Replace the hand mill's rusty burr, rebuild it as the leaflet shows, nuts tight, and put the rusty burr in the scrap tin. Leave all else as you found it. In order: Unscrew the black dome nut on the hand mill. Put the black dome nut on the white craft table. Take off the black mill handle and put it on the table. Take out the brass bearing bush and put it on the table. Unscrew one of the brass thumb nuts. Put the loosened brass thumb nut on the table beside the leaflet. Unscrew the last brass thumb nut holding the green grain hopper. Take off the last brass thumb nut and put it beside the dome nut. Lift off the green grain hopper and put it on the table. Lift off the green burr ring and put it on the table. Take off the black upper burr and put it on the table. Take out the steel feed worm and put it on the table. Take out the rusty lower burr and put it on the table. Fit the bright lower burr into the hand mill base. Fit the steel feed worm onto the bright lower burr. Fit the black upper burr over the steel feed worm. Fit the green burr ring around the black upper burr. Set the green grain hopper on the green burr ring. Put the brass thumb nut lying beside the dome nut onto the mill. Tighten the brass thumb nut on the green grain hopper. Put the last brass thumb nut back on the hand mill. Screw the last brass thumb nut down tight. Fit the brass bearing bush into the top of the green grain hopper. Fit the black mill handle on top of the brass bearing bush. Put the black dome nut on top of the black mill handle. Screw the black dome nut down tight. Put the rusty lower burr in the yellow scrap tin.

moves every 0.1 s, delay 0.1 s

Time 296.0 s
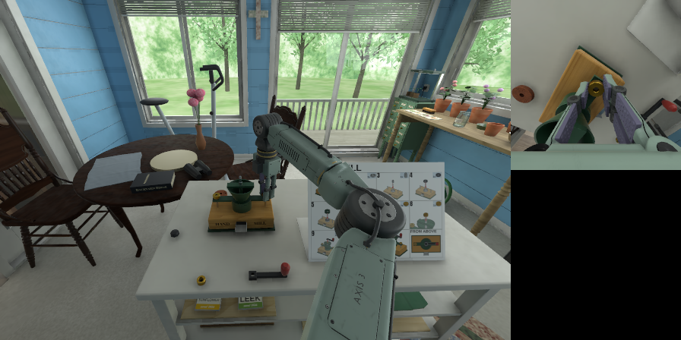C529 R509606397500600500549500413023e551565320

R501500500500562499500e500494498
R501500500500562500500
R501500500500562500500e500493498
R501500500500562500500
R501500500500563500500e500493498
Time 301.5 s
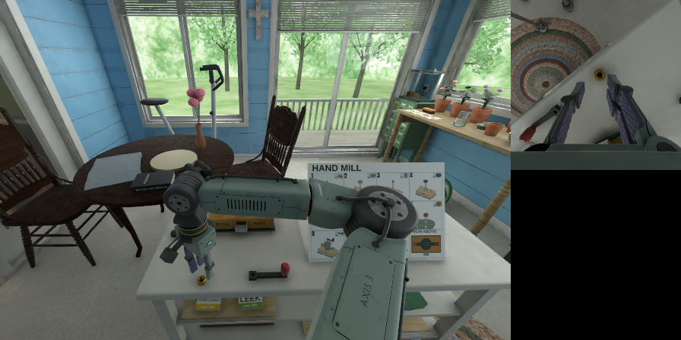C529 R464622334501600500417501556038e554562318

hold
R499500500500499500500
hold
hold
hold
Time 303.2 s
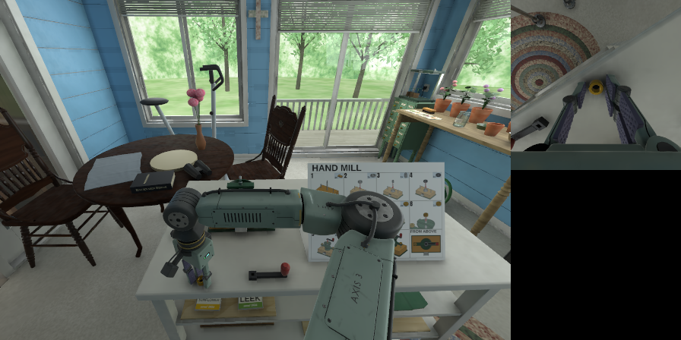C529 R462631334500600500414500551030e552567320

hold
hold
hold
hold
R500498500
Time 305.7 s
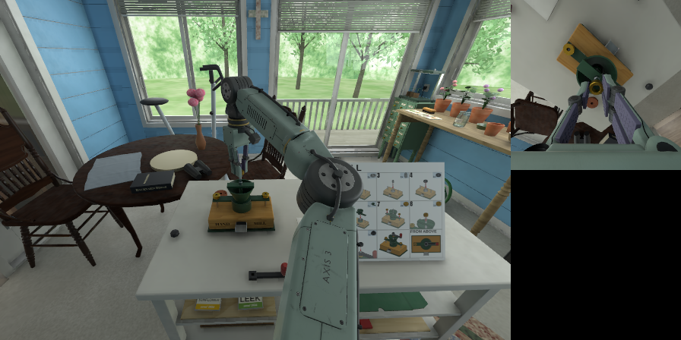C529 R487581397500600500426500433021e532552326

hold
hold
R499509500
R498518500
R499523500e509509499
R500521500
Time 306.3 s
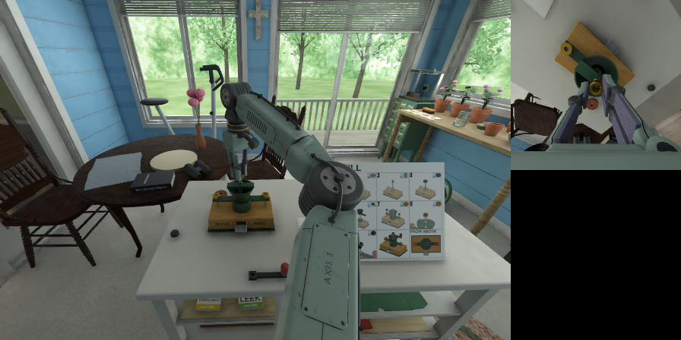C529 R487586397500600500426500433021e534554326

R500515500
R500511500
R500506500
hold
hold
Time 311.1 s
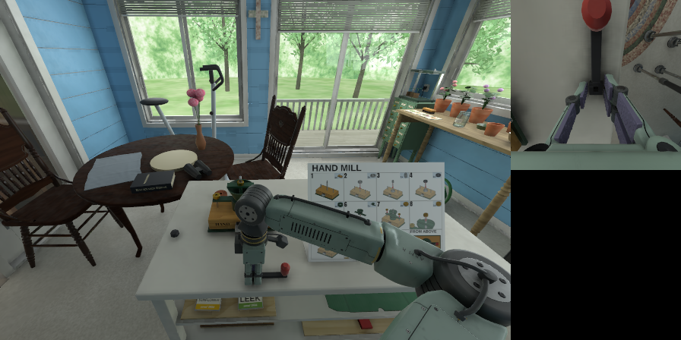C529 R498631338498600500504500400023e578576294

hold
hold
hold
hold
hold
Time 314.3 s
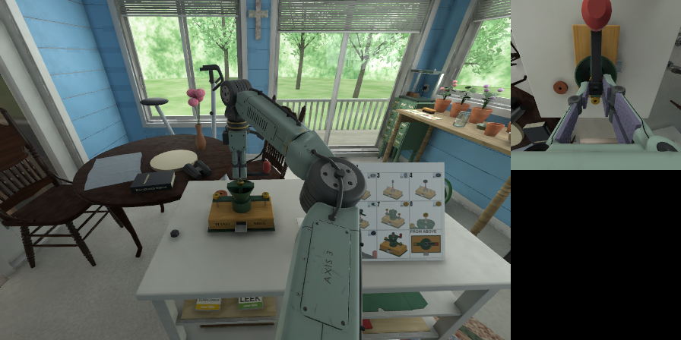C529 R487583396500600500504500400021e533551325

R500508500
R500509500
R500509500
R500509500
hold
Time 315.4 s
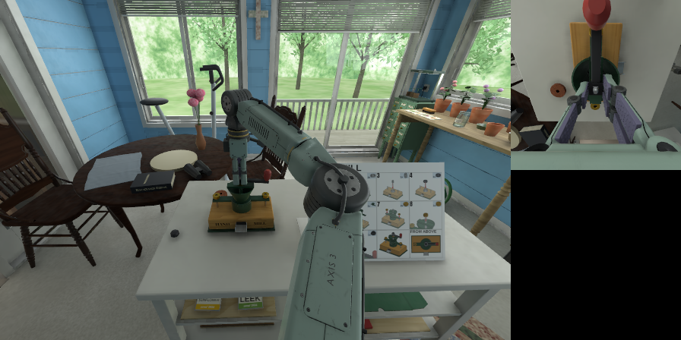C529 R487589396500600500504500400026e536555325

hold
hold
R500498500
R500488500
R498478499500499500500e491486499
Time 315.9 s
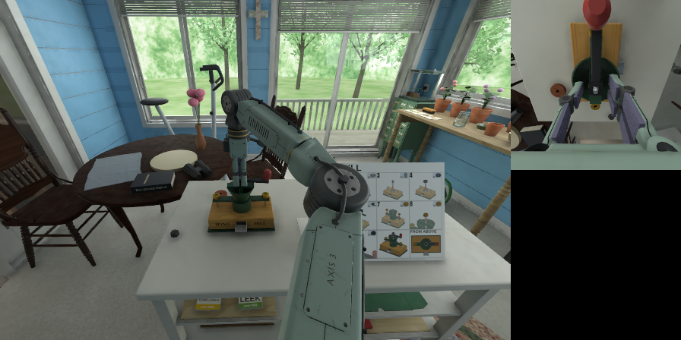C529 R487588396500600500504500400041e536555325

R489480496500497500500e489486499
R477490492500495500500
R463506487500492499500
R453518484500490500500
R449526482500489500500e486510509
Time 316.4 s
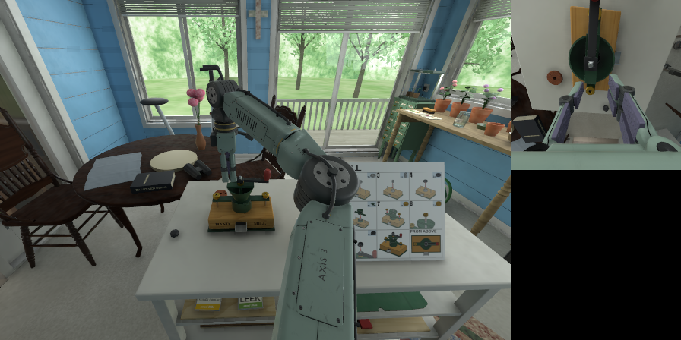C529 R476584392500600500513500401041e531551326

R448530482500488500500e484512509
R450533482500488500500e482514510
R450535482500488501500e482517510
R451536482500489501500e479517510
R453538483500489501500e477519510
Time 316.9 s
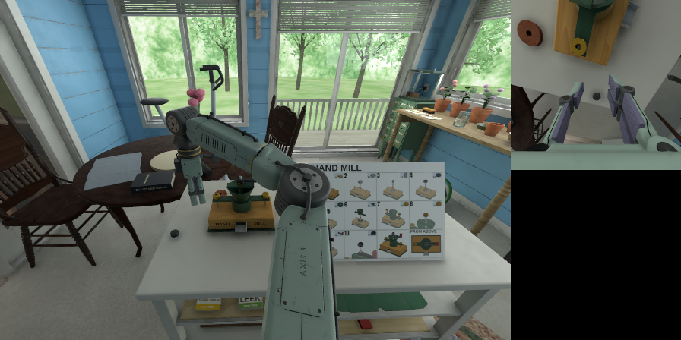C529 R452598384501600500531500405041e522558331

R455541484500488500500e476521509
R460540486500489500500e478520507
R471535490500491500500e483517505
R482529493500493501500e492513503
R494515498e498509502
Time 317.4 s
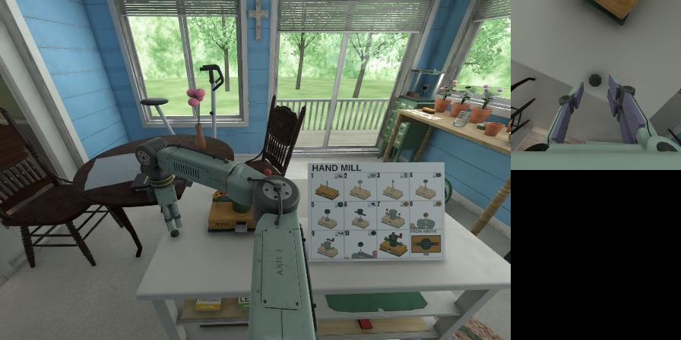C529 R430619376501600500550500413041e510568335

R498506499e500504501
R500500500
hold
hold
hold
R500508500
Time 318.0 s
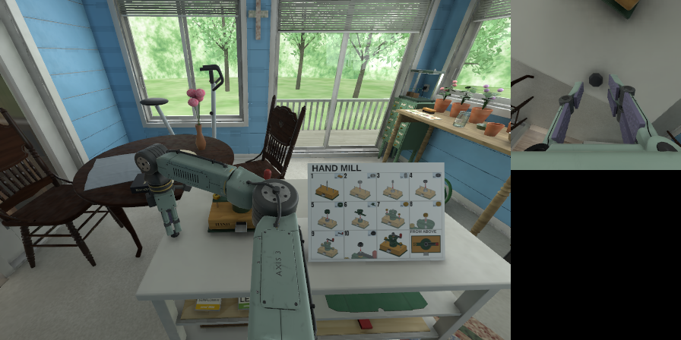C529 R429622376500600500551500414041e510570335

R500516500
R500519500
R500516501500499500500
R500512500
R500510500
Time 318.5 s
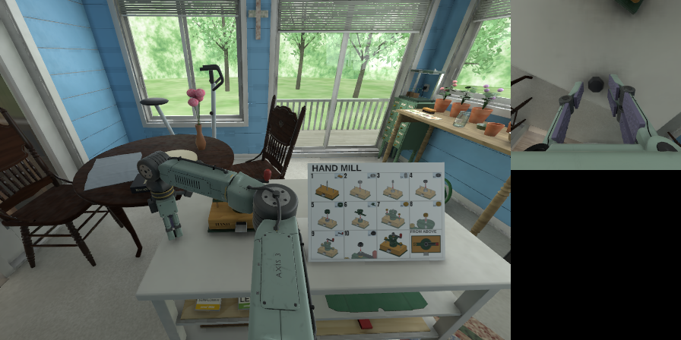C529 R429629376500600500552500414041e510573336

hold
hold
hold
R500500500500500500460
R500500500500500500460
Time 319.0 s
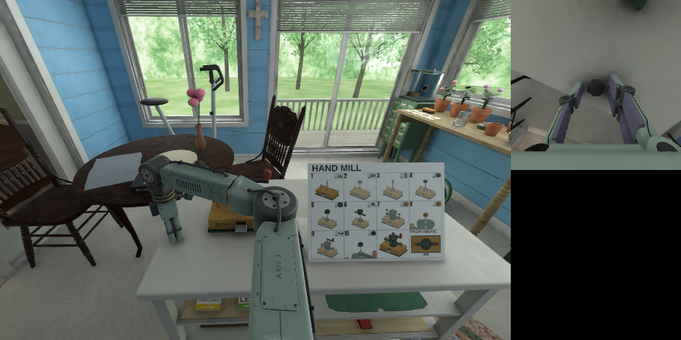C529 R429631376500600500552500415041e510575336

R500500500500500500460
hold
hold
hold
hold
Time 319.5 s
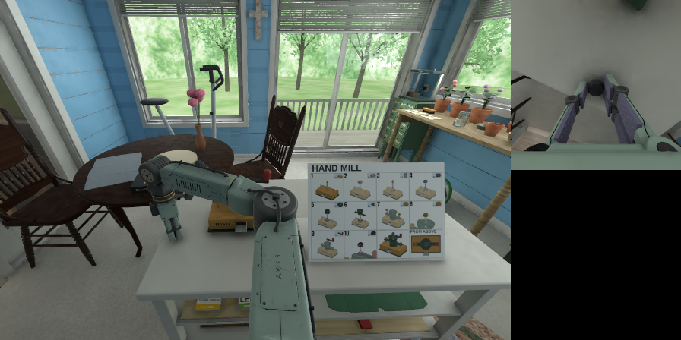C529 R429631376500600500552500415028e510575336

hold
R500498500
R501490500500498500500
R503479501500495500500e500487499
R512466505500487500500e506481497
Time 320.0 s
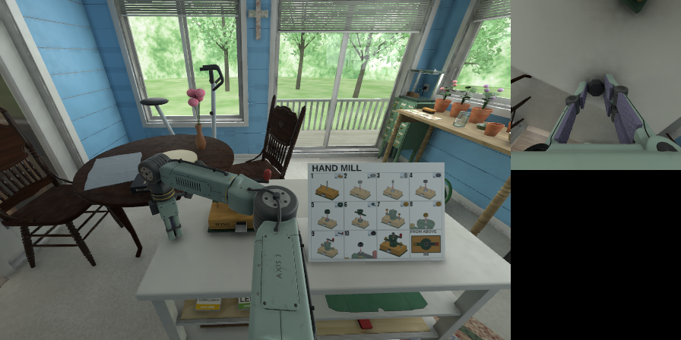C529 R430629376500600500554500416027e511574336

R522458508500479500500e512480496
R533454512500473500500e519480494
R538455513499471500500e520481493
R543456516499470499500e520482492
R545459516500470499500e520484492
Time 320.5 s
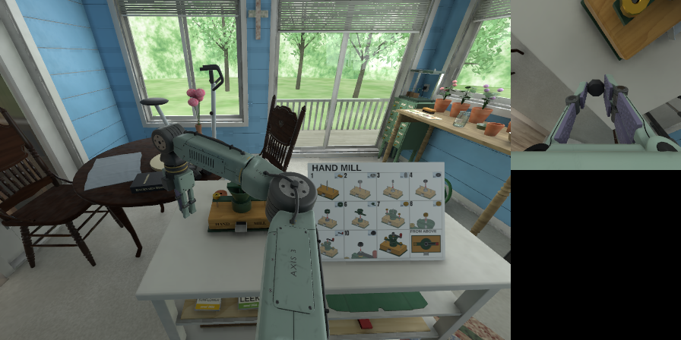C529 R444607381499600500583500444027e518564333

R545461517500470499500e517484492
R546463517500470500500e516485492
R548464517500470500500e516486491
R550466517500471499500e514488491
R550469518500471499500e510487492
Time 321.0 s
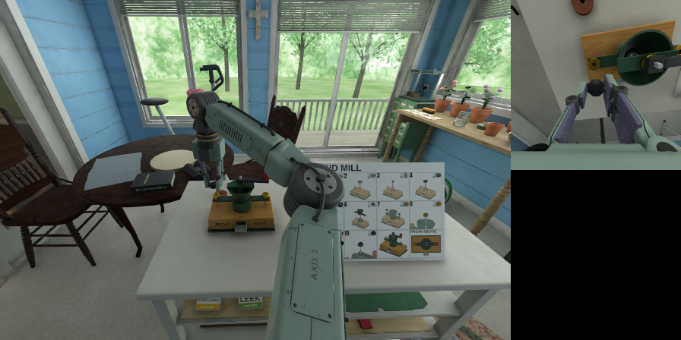C529 R468587390500600500600500494027e527557329

R547476517500473499500
R537489513500478500500
R525500508500485500500
R511505504500492499500
R504503502
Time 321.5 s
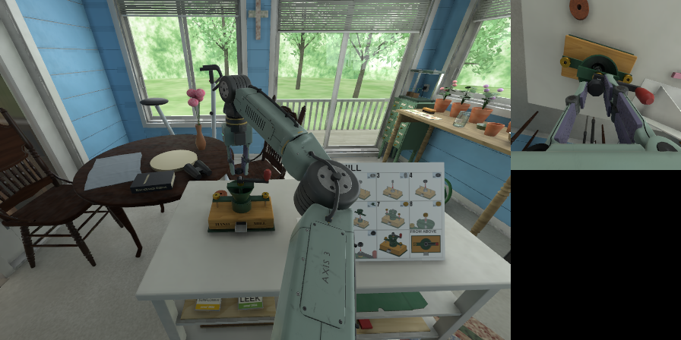C529 R487580396500600499595501531027e532554327

hold
hold
hold
R500504500500497500500
R500508500500495501500
R500510500
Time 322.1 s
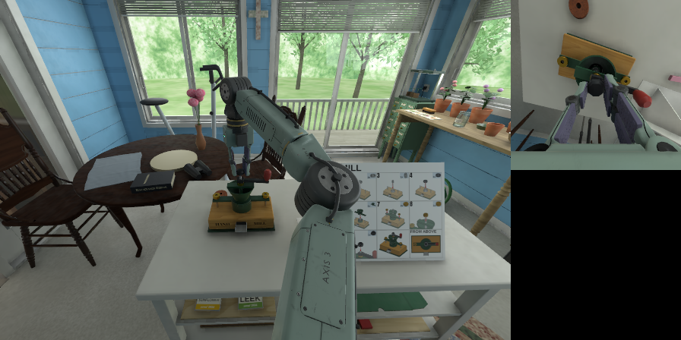C529 R487582397501600500594500535027e532554327

R500509500
hold
R500502500
hold
hold
R500501500500523500500e501496498
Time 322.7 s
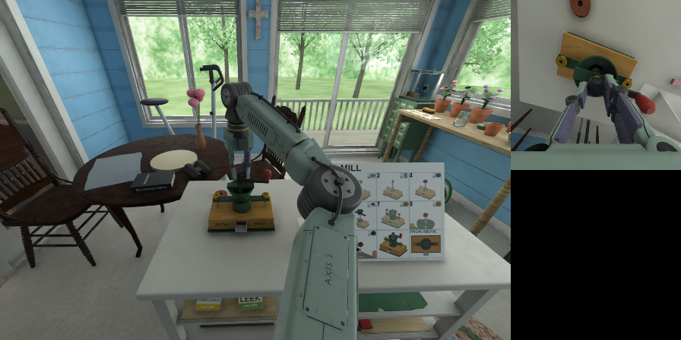C529 R487584397500600500593500536027e534556327

R500501500500547500500
R500501500500559500500
R500501500500559500500e501497499
R500501501500559500500
R500501501500559500500e501494497
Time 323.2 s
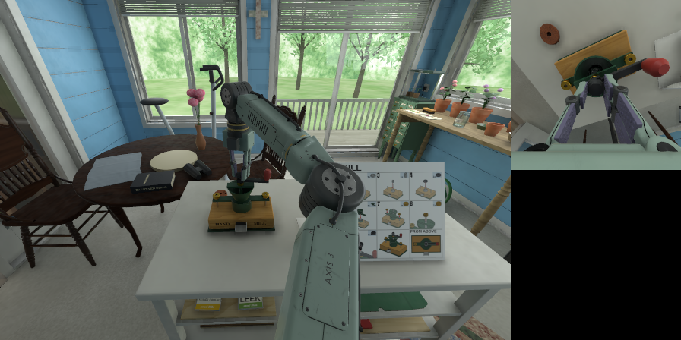C529 R487584396500600500590500455027e534555326

R500501501500561500500
R500501501500560500500e500494498
R500501500500560500500
R500501500500560500500e501495498
R500501500500559500500
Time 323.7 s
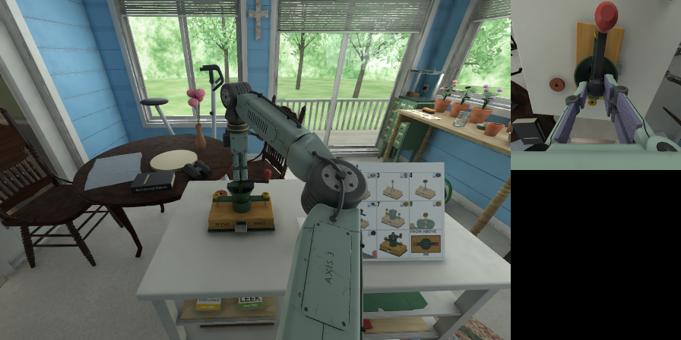C529 R487584397500600500506500400027e534552325

R500501500500561500500e501494497
R500501500500559500500
R500501500500560500500e500494497
R500501500500560500500
R500501500500560500500e500493497
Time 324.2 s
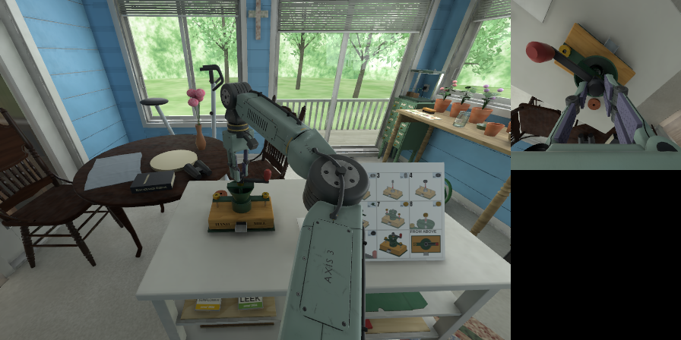C529 R487584397500600500415500447027e534550324

R500501500500559500500
R500501500500561500500e500492496
R500501500500561500500
R500501500500559500500e500492495
R500501500500559500500
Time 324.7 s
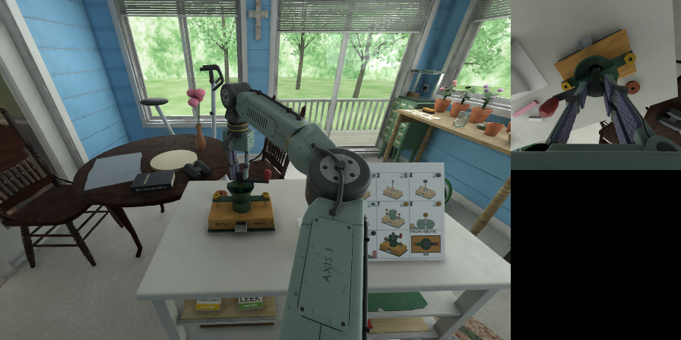C529 R487584397500600500412500548027e534546323

R500501500500559500500e499492496
R500501500500561500500
R500502500500561500500
R500501500500560500500
R500501500500556500500
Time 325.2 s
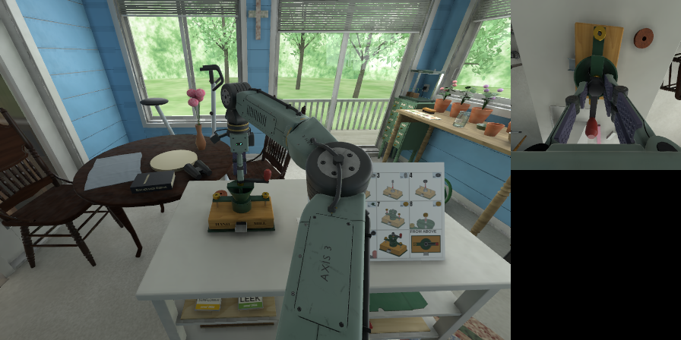C529 R487584397500600500498500600027e533543321

R500501500500537500500
hold
hold
hold
R500501500500500500510
hold
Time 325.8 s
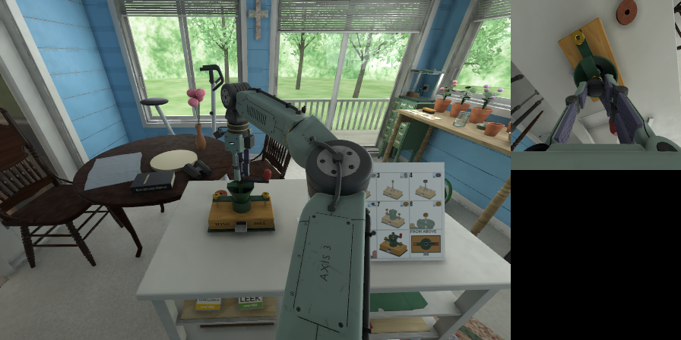C529 R487584396500600500540500591027e533542321

hold
hold
R500500500500487500500
R500500500500464500500
R500500500500447500500
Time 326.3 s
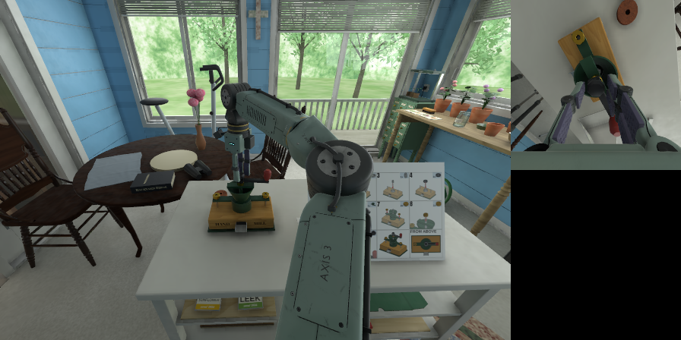C529 R487585396500600500536500593037e533542321

R500500500500442500500e502508503
R500500500500441500500
R500500500500440500500e501506503
R500500500500440500500
R500500500500440500500
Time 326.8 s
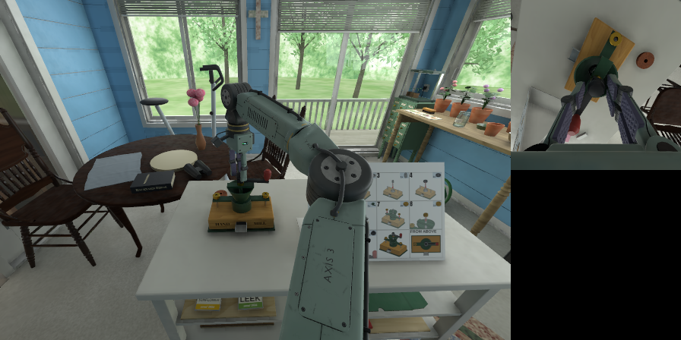C529 R487585396500600500441500580037e534547323

R500500500500441500500e500506502
R500500501500440500500
R500500500501439499500e500504502
R499500500500441500500
R500500500500441500500e500504502
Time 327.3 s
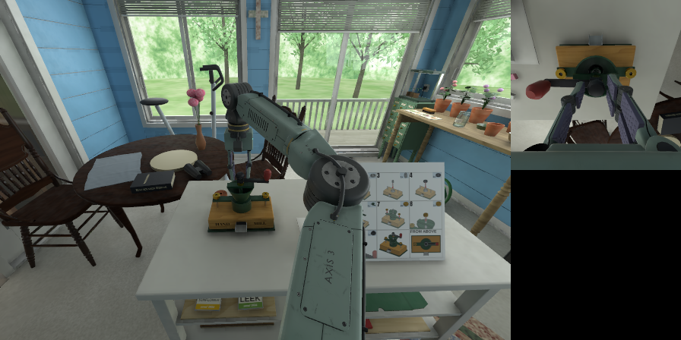C529 R487585396500600500401500487037e534550324

R500500500500441500500
R500500500501440499500
R500500500500440500500e499504502
R500500501500441500500
R500500501500440500500
